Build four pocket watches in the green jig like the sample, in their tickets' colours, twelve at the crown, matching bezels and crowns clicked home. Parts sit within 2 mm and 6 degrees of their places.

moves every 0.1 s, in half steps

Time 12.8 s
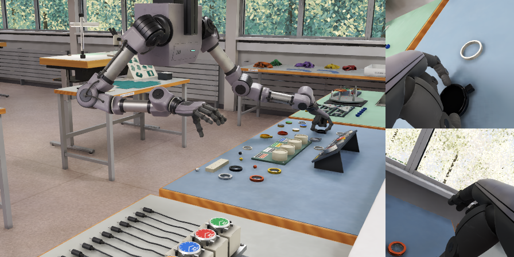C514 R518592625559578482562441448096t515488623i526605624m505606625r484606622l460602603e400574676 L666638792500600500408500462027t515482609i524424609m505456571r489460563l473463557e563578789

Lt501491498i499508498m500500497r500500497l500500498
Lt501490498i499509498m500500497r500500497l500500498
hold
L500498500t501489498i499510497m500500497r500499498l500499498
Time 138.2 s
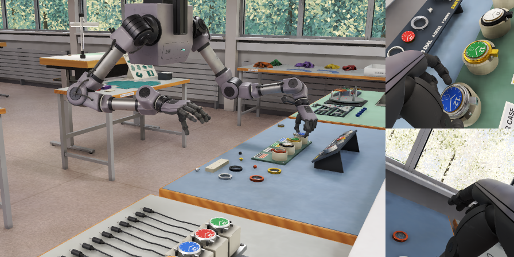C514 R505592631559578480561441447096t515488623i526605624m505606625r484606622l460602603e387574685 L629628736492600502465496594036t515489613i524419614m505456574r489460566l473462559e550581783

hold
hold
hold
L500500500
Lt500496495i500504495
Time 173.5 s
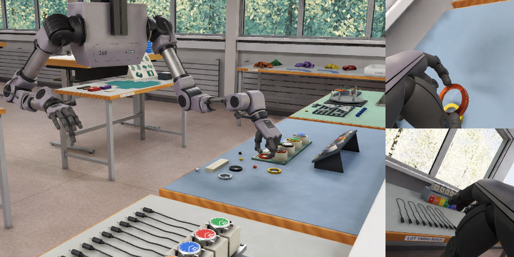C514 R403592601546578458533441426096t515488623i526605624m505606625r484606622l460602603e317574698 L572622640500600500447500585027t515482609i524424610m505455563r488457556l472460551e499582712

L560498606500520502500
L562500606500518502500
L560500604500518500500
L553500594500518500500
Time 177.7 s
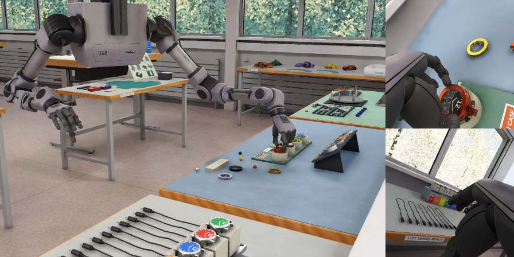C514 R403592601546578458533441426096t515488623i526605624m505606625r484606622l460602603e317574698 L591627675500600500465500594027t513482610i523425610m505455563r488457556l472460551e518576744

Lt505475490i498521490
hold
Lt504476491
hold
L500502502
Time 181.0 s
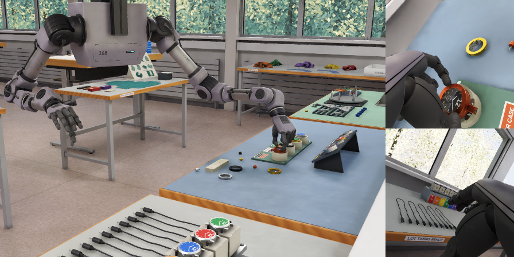C514 R403592601546578458533441426096t515488623i526605624m505606625r484606622l460602603e317574698 L591627675500600500467500594027t515482609i524424610m505455563r488457556l472460551e518575744

L494518503t504469488
L494526503r500500499l500499500
L491532505t504470489m500500499l500499499
L489538505t503470489i498527487
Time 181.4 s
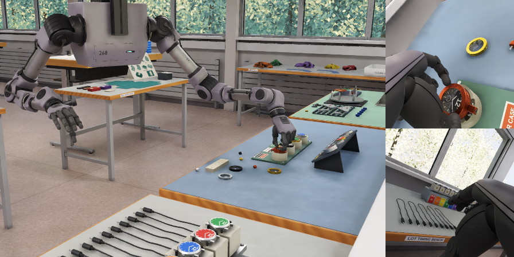C514 R403592601546578458533441426096t515488623i526605624m505606625r484606622l460602603e318574698 L592628675501600499467501594028t516482608i524424609m505455563r488457556l472460551e518576744

L487542507
hold
hold
L489530505
L492520503
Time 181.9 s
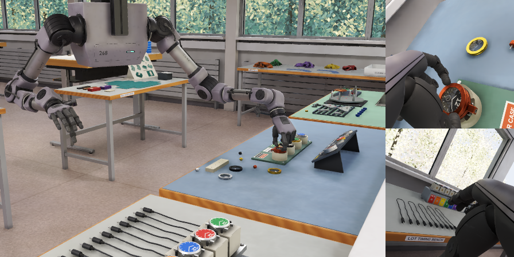C514 R403592601546578458533441426096t515488623i526605624m505606625r484606622l460602603e318574698 L592628675500600499467501594028t516482608i524424608m505455563r488457556l472460551e518576744

L496510500
L498502496
L498500496t504468488i498528487
L498498496500498500500
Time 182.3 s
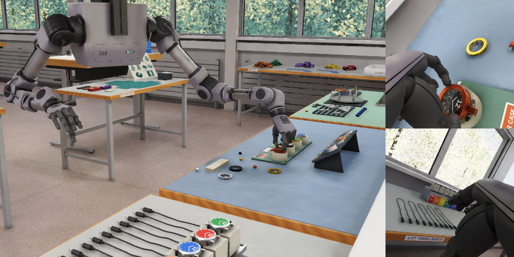C514 R403592601546578458533441426096t515488623i526605624m505606625r484606622l460602603e317574698 L592627675500600500466500594027t515482610i524425609m505455563r488457556l472460551e519575743

L500498496t504469487i498526487
L500496498500498500500t504470488i498525488
L498498502t504471488i498524489
L498500504t504472488i498523489
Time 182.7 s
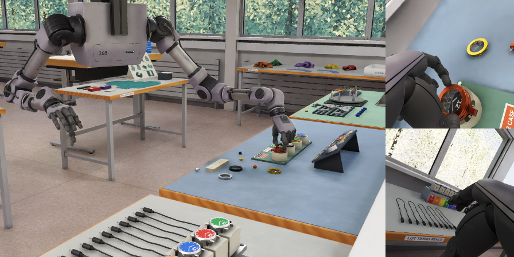C514 R403592601546578458533441426096t515488623i526605624m505606625r484606622l460602603e317574698 L591627675500600500465500594027t514482610i523425610m505455563r488457556l472460551e518576743

Lt505473489i498523489
L500500502t505474490i498523489
hold
L500500500500498500500t504475490
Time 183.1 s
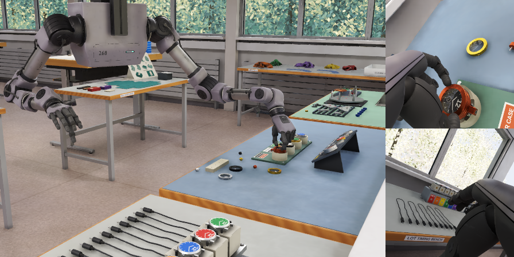C514 R403592601546578458533441426096t515488623i526605624m505606625r484606622l460602603e317574698 L591627675500600500465500594027t514482610i524424610m505455563r488457556l472460551e518576744

Li498522490
hold
L500502502
L500504504
L499504506
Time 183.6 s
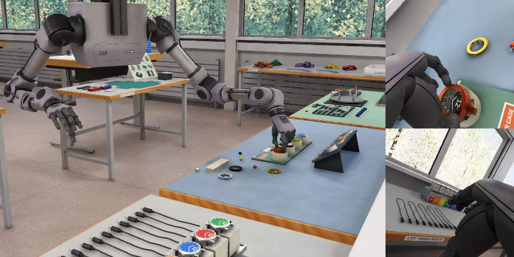C514 R403592601546578458533441426096t515488623i526605624m505606625r484606622l460602603e317574698 L591627675500600500464500593027t514482610i524424610m505455563r488457556l472460551e518576744

L497502506
L497500506
L499498506
L500498504t506471488i498528485
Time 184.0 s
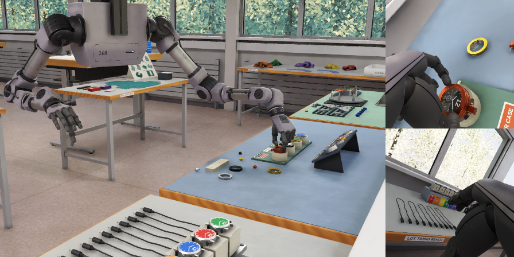C514 R403592601546578458533441426096t515488623i526605624m505606625r484606622l460602603e317574698 L591627676500600500464500593027t514481609i524423611m505455563r488457556l472460551e518576745

L500498500t506470487i498529484
L500500496
L500502496
hold
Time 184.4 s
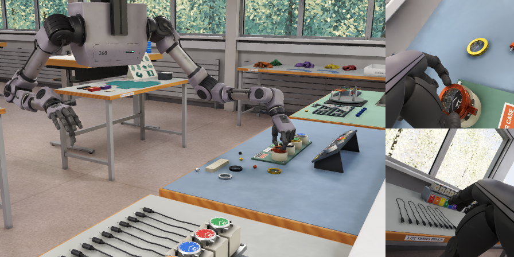C514 R403592601546578458533441426096t515488623i526605624m505606625r484606622l460602603e317574698 L591626675500600500464500593027t515481610i524424610m505455563r488457556l472460551e518576744

hold
hold
L502494500500504500500t504473489i498525487
L504490500t503478492i498521490
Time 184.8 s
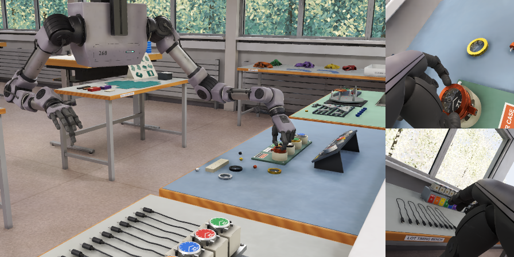C514 R403592601546578458533441426096t515488623i526605624m505606625r484606622l460602603e317574698 L591626675500600500466500594027t515481610i524424610m505455563r488457556l472460551e518575744

L504490500500504500500t503482493i498518492
L500494500t503484495i499516494
Lt503486495i499514494
L500502500t503487496i499513495
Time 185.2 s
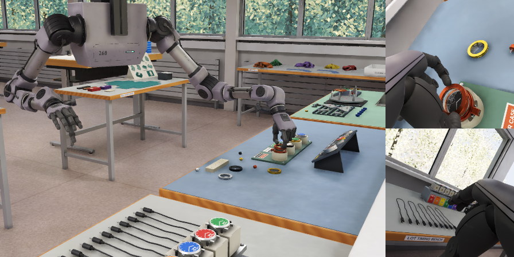C514 R403592601546578458533441426096t515488623i526605624m505606625r484606622l460602603e317574698 L592625675500600500467500594027t516481609i524424610m505455563r488457556l472460551e519575744

L500508500t502488497
L500512500i499512495
L500512500t501488497
L500508500i499511496
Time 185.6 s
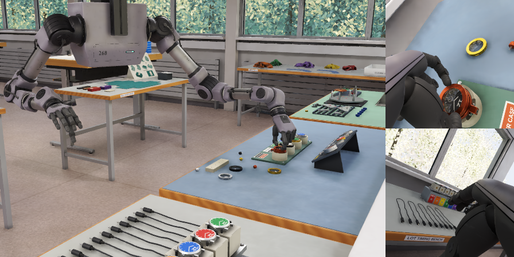C514 R403592601546578458533441426096t515488623i526605624m505606625r484606622l460602603e317574698 L592627675500600500467500594027t516482609i524424610m505455563r488457556l472460551e519575743

L500504500t501489497i499510496
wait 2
L498502500t501482495i498517493m500500501r500500501l500501501
L494500501t502472491i498525488
L494504501t503469488i498528485
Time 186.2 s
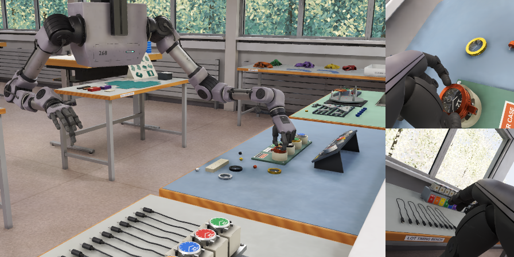C514 R403592601546578458533441426096t515488623i526605624m505606625r484606622l460602603e317574698 L591627675500600500467500594027t515482609i524424610m505455563r488457556l472460551e518575744

L496508502
L496514502r500500499l500499499
L496520502m500500499
L494528503
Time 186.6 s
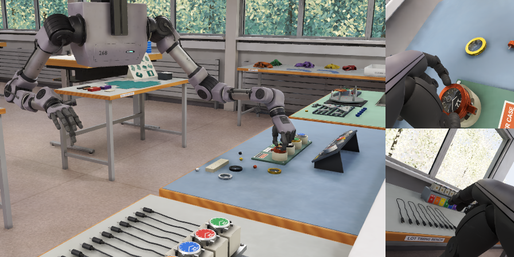C514 R403592601546578458533441426096t515488623i526605624m505606625r484606622l460602603e317574698 L591627675500600500467500594027t515482609i524424610m505455563r488457556l472460551e518575744

L492534503t503470489i498527487
L489540505
L487546507i498528486
L487546507
